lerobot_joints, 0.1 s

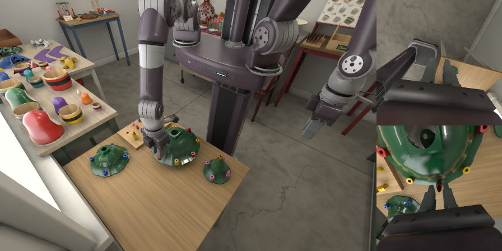R joints -27 69 1 88 0 22 26, 458 13 874, 0 0 -100, -2 100 0, 22. L joints 64 14 17 134 0 15 -149, 172 417 1050, 0 -1 -100, 99 11 -1, 22. Torso joints 834. Base. Camera 695 363 1429, -55 -46 -70, -65 76 1
{"right_j1.pos": -26.8, "right_j2.pos": 68.8, "right_j3.pos": 1.4, "right_j4.pos": 87.6, "right_j5.pos": -0.2, "right_j6.pos": 21.8, "right_j7.pos": 25.7, "right_grip.pos": 23, "left_j1.pos": 64.2, "left_j2.pos": 14.3, "left_j3.pos": 17.5, "left_j4.pos": 133.6, "left_j5.pos": 0.5, "left_j6.pos": 15.2, "left_j7.pos": -148.5, "left_grip.pos": 23, "t1.pos": 834.1, "forward.pos": 0.0, "left.pos": 0.0, "turn_left.pos": 0.0}

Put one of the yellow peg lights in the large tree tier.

{"right_j1.pos": -25.9, "right_j2.pos": 63.1, "right_j3.pos": 1.8, "right_j4.pos": 92.4, "right_j5.pos": -0.3, "right_j6.pos": 22.5, "right_j7.pos": 23.6, "right_grip.pos": 23, "left_j1.pos": 64.2, "left_j2.pos": 14.2, "left_j3.pos": 17.5, "left_j4.pos": 133.7, "left_j5.pos": 0.5, "left_j6.pos": 15.2, "left_j7.pos": -148.5, "left_grip.pos": 23, "t1.pos": 834.1, "forward.pos": 0.1, "left.pos": 0.0, "turn_left.pos": 0.0}
